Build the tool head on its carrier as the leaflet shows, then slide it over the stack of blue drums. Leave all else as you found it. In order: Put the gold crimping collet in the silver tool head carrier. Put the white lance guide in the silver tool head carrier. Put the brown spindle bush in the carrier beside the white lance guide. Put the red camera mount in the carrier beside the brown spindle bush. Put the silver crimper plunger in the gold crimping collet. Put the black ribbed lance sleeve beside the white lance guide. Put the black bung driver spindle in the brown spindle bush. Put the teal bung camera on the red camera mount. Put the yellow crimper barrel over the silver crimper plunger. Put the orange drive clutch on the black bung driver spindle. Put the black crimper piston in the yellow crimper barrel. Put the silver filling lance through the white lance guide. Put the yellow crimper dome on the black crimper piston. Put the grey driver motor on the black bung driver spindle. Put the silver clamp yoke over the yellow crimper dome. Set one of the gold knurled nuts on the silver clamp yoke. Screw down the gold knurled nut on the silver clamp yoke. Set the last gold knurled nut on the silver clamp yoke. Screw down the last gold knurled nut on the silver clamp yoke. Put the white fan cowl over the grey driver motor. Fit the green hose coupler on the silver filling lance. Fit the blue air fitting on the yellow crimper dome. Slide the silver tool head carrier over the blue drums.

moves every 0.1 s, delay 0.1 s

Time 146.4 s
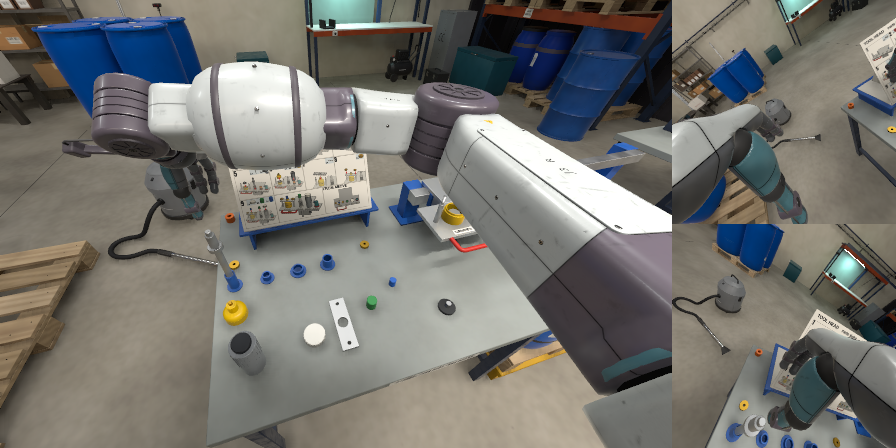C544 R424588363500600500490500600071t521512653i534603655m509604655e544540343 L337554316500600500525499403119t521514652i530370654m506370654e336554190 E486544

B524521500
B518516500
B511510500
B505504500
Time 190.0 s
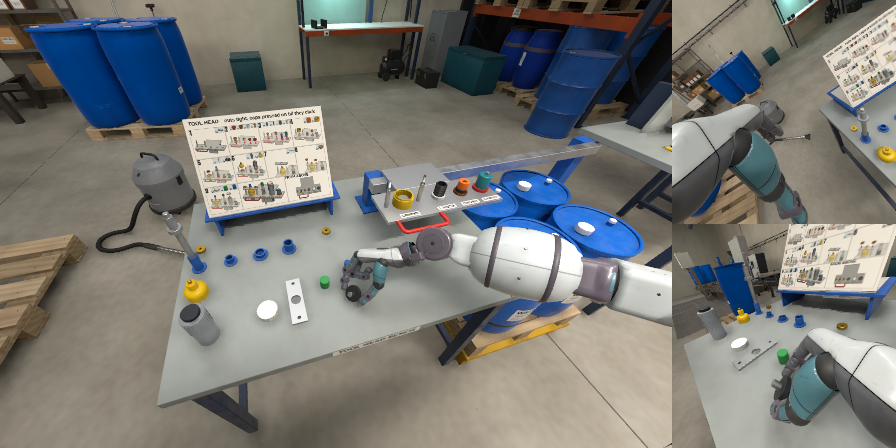C544 R513653343455576453429501570028t522524653i523588655m509556578e646584288 L337553316500600500525500403119t521514652i530370654m506370654e333554192 E486544

R500489500501500499500t500498500m500499503
R500487499501502497500t499501500i499502500m500498508
R500488499502504495500t499503500m500498509
R499490498505506492500m500499509
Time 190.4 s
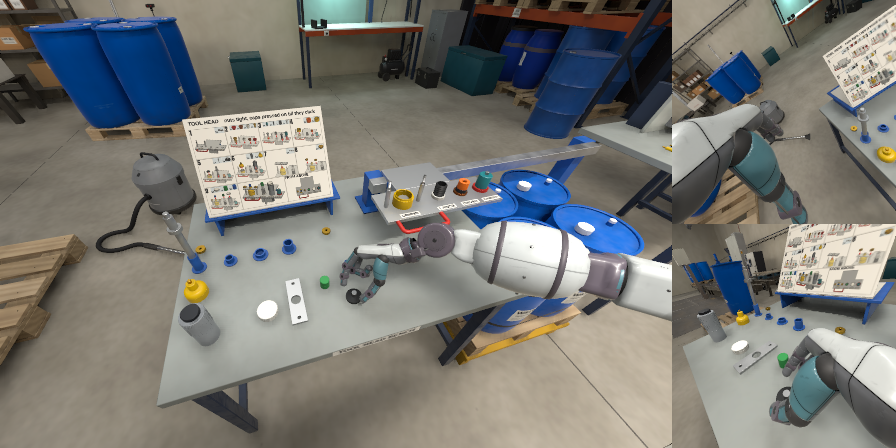C544 R513648343457578456431502572030t522522653i522592655m509554585e648580288 L337553316500600500525500403119t521514652i530370654m506370654e333554192 E486544

R499492498507508489500m500500506
R499492498508510487500m500501504
R499493498508511486500m500501502
R500493500509511487500m500500502
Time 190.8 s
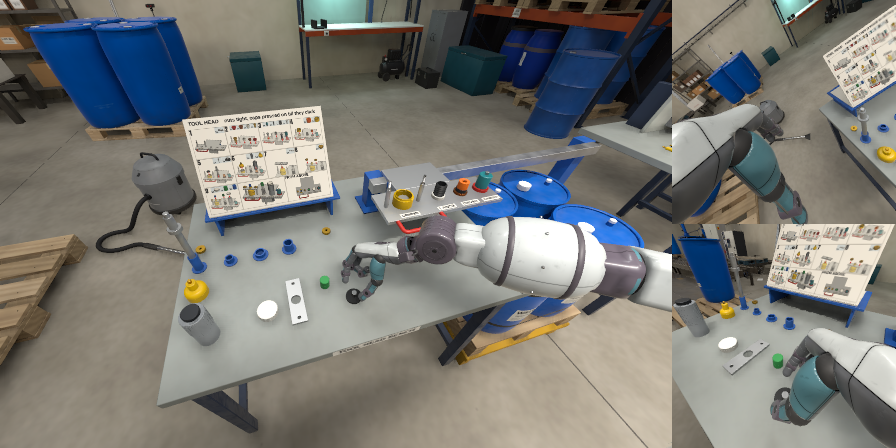C544 R513646343465588468441505580029t521524653i522592655m509554591e649577289 L337553316500600500525500403119t521514652i530370654m506370654e333554192 E486544

R500494501509510487500
R500494501508510486500
R500496500508510486500
R500498500508510486500
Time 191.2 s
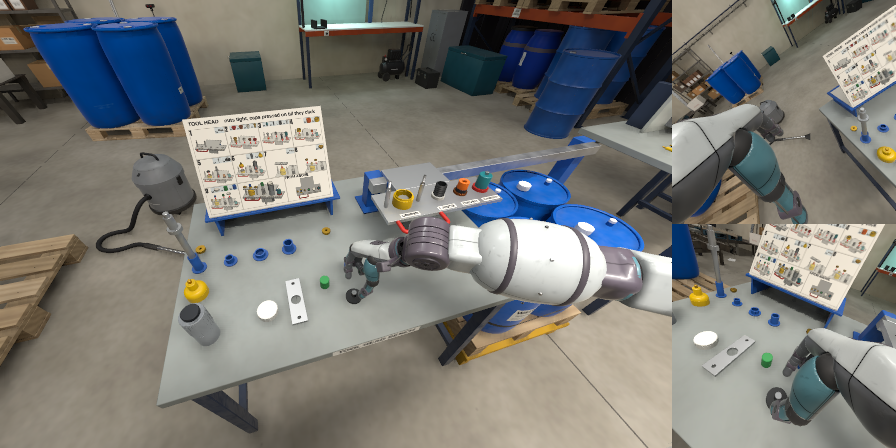C544 R513643344479596484455505589029t521524653i522592655m509554593e647579291 L337553316500600500525500403119t521514652i530370654m506370654e333554192 E486544

R499501500508510486500e480516516
R498503500508509487500
R498504499506508489500
R498505498504505493500
